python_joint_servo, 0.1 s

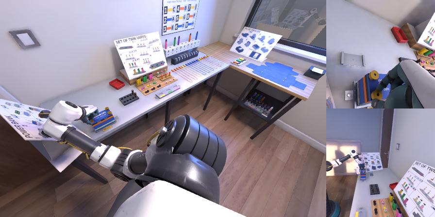R joints 30 -3 88 -35 -96 54, 534 -305 101, 0 0 -100, 45 -89 0, 6, tips 15 32 124, 16 61 125, 7 45 63, -10 43 56, -22 42 51. Torso joints 348. Base. Head -69 47. Camera 38 -77 647, 22 -63 -74, -93 -36 3
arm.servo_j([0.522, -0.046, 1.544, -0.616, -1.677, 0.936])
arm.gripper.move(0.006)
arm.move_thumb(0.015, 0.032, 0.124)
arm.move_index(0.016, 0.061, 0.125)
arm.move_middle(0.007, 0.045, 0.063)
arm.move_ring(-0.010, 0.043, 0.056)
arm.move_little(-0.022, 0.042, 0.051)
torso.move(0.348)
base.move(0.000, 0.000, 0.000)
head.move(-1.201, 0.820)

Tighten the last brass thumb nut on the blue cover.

arm.servo_j([0.523, -0.046, 1.541, -0.618, -1.679, 0.941])
arm.gripper.move(0.000)
arm.move_thumb(0.016, 0.036, 0.123)
arm.move_index(0.016, 0.057, 0.124)
arm.move_ring(-0.010, 0.044, 0.055)
arm.move_little(-0.021, 0.042, 0.051)
